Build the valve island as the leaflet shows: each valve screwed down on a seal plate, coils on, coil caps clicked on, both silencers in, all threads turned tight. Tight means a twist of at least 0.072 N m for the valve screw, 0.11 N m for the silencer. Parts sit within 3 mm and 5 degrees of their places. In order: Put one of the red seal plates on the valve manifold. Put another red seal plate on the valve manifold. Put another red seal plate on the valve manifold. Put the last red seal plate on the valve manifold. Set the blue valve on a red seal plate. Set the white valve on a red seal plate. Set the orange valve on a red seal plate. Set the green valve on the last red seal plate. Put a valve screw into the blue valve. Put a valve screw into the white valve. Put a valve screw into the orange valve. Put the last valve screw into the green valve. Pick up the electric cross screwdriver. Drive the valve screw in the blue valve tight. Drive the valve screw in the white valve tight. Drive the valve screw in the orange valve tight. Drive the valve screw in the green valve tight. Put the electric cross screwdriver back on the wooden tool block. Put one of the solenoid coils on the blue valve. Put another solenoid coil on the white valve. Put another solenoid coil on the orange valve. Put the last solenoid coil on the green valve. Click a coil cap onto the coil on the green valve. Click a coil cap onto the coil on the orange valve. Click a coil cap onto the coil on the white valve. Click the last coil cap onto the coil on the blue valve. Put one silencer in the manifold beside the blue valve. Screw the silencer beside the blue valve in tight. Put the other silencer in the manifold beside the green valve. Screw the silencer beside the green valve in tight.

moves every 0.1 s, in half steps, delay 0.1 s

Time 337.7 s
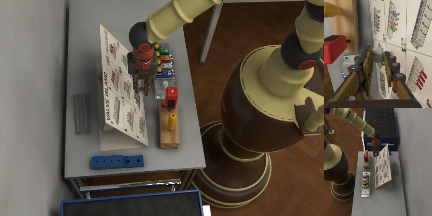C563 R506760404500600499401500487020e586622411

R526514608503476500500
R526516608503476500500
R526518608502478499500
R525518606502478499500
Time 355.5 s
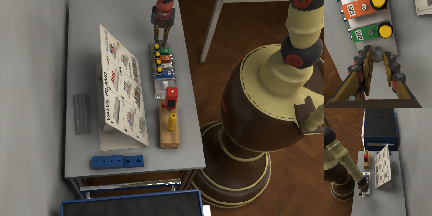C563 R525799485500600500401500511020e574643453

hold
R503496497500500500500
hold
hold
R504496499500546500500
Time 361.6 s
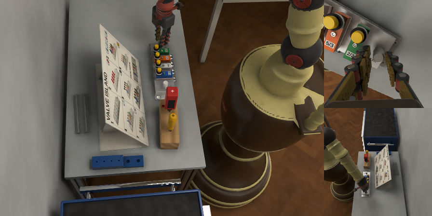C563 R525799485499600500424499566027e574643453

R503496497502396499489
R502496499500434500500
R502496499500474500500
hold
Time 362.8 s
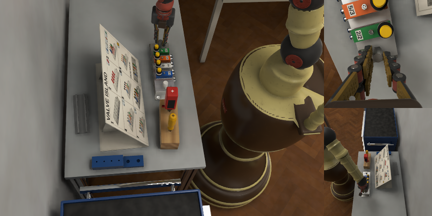C563 R525799486500600500403500522020e574643453

R503496497500610500500
R504496499500612500500
R506496498498612501500
R505496496498612501500
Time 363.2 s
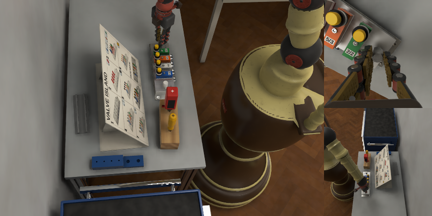C563 R525799486499600500450500586020e574643453

R505496496500612500500
R505496496500612500500
R505496496500612500500
R505496496498612501500
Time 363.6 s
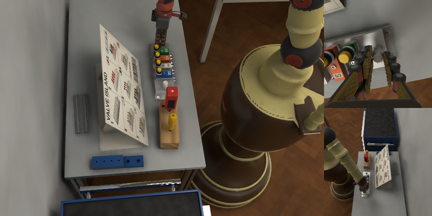C563 R525799486499600501530499596020e574643453

R505496496497612500500
R505496496497614500500
R505496496498614501500
R503496495498612501500
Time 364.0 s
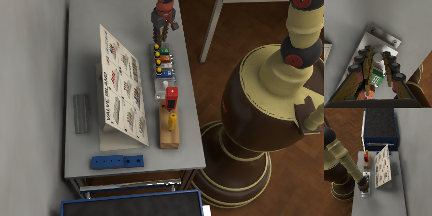C563 R525799486500600501591500542020e574643453

R502496496498612501500
R502496496498612501500
R502496496498612501500
R503496497498612501500
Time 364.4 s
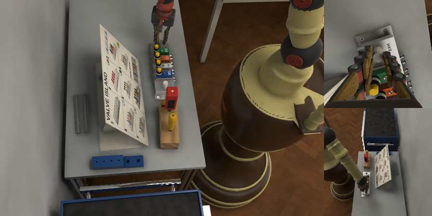C563 R525799486500600501593500462020e574643453

R503496497498612501500
R503496497500612500500
R503496497500612500500
R503496497498612501500
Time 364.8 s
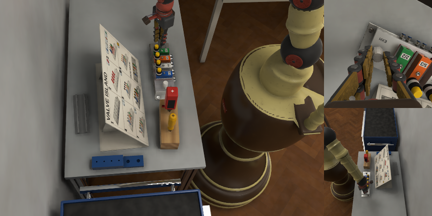C563 R525799486500600501544501410020e574643453

R503494497498612501500
R503494497500606500510
R503494497500568500507
R503494497500526500500
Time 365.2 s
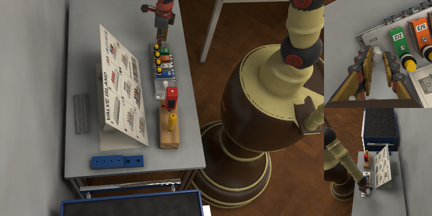C563 R525799486500600500469500405020e574643453

hold
hold
hold
hold
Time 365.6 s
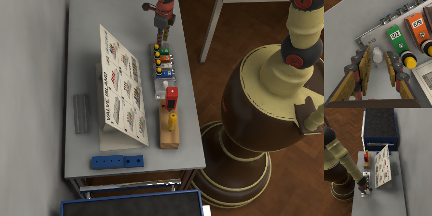C563 R525799485500600500464500407027e574643453

R502498499500500500500
hold
hold
hold
R502496499500458500500
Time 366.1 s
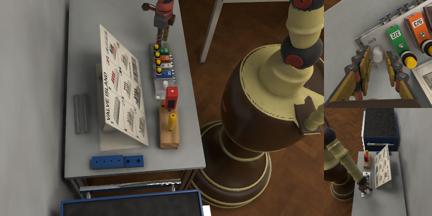C563 R525799485500600500464500407027e574643453

R502496499500414500500
R502496499500396500500
R503496497500396500500
R503496497500396500500
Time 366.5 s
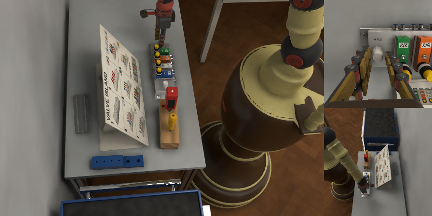C563 R525799485500600500532500405027e574643453

R502496499500396500500
R502498499502398499500
R502498499502398499500
R503496497500396500500
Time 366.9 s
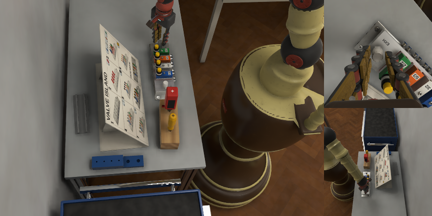C563 R525799485501600501588500453027e574643453

R502496499500396500500
R503496500500396500500
R502496499500396500500
R503496497500396500500
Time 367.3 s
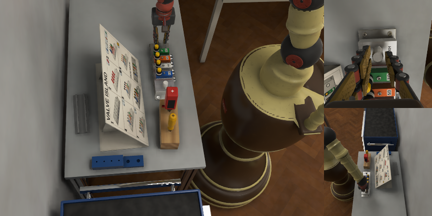C563 R525799486500600500596500528027e574643453

R503496497500396500500
R502496499500396500500
R502496499500396500500
R502498499500396500500
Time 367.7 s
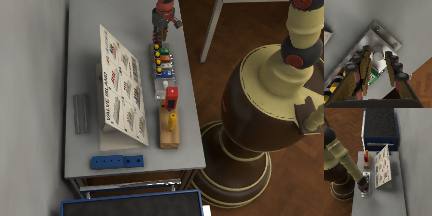C563 R525799485500600500549500587027e574643453

R503498497501396502500
R502496499501396502500
R502496499502396499500
R502496499502396499500
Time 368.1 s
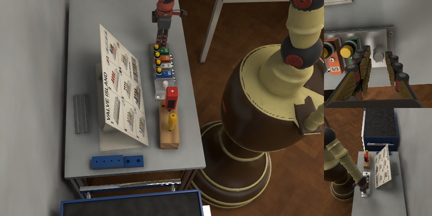C563 R525799486500600500474500597027e574643453

R503498497500398500500
R503496497500398500500
R503496497500396500500
R502496499501396502500
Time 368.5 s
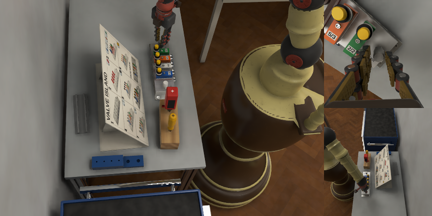C563 R525799485500600500420500560027e574643453

R502496499501402502485
R502496499500438500500
R502496499500476500500
hold
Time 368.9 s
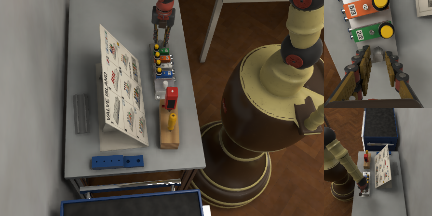C563 R525799485500600499400500507027e574643453

hold
hold
hold
hold
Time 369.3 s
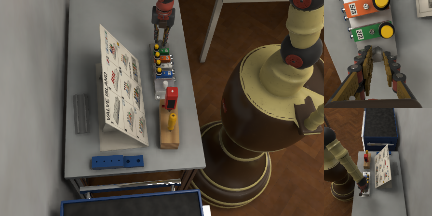C563 R525799485499600500400499507020e574643453

hold
R503496497500542500500
R503496497500584500500
R503496497500602500500
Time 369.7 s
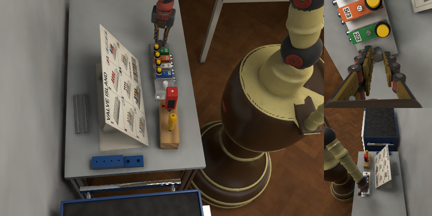C563 R525799486499600500407499536020e574643453

R504496499500604500500
R504496499500604500500
R505496496498604501500
R505496496498606501500
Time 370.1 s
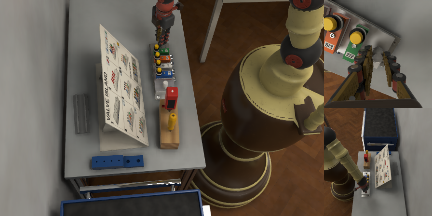C563 R525799486499600501458499591020e574643453

R505496496498606501500
R505496496499604498500
R505496496497604500500
R505496496498604501500
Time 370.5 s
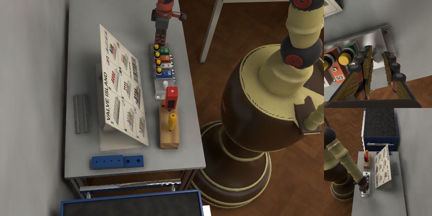C563 R525799486499600501524499597020e574643453

R505496496498604501500
R505496496497604500500
R505496496497604500500
R503496495498606501500
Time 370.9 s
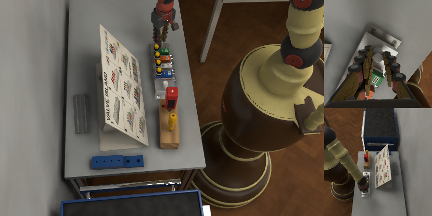C563 R525799486500600501590500544020e574643453

R503496495498606501500
R503496495498604501500
R503496495498604501500
R502496496498604501500
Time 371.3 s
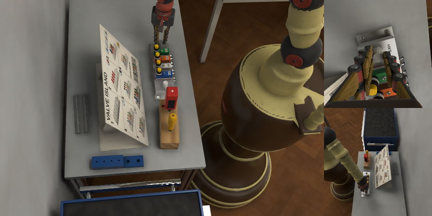C563 R525799486500600501595500469020e574643453

R502496496498604501500
R502496496500604503500
R502494496500604503500
R502494496498604501500
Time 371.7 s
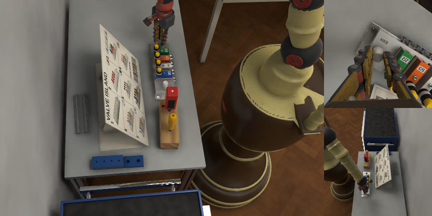C563 R525799486500600501546500411020e574643453

R503494497498606501500
R503494497500606500500
R503496497500598500500
R503496497500562500500
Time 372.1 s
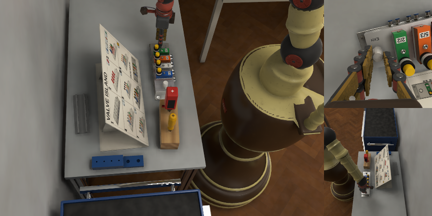C563 R525799486500600500474500404020e574643453

R503496497500526500500
hold
hold
R503496497500500500510
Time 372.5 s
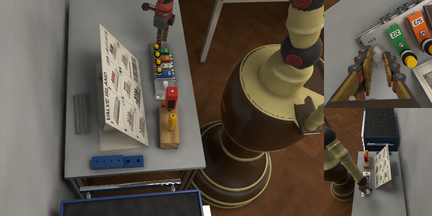C563 R525799486500600500463500407020e574643453

R503496497500500500507
hold
hold
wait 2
R502496499
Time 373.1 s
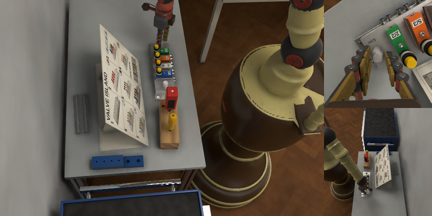C563 R525799485500600500463500407027e574643453

hold
hold
R503456497
R503416497500498500540
R502394493500490500540
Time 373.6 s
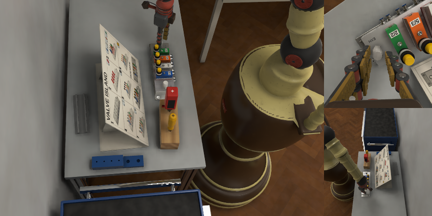C563 R525791485500600500463500407027e578638450

R504398483500482500540
R503400479500476500540
R502402477499472498540
R501402476499470498540
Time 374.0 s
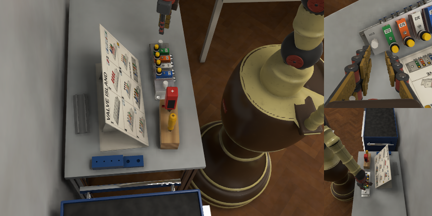C563 R525770482499600501479501402027e588626442

R502408475499472498540
R504442483499482498540
R502476493499492498540
R502496499499498498540
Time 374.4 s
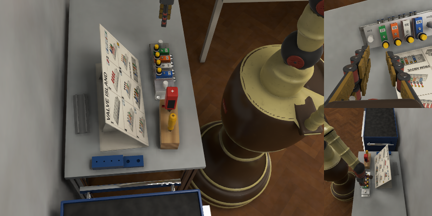C563 R526758478500600501492501400033e595621437

R500498500
hold
hold
hold
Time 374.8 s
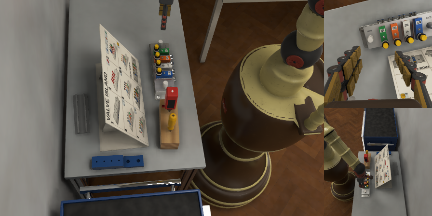C563 R526758479500600500492500400070e594621437

hold
hold
hold
hold
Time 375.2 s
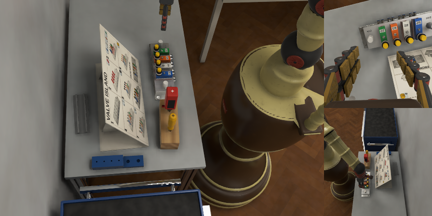C563 R526758479500600500492500400070e594621437

hold
hold
hold
hold
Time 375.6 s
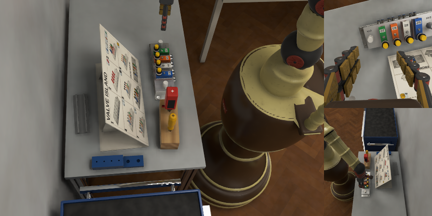C563 R526758479500600500492500400070e594621437

done
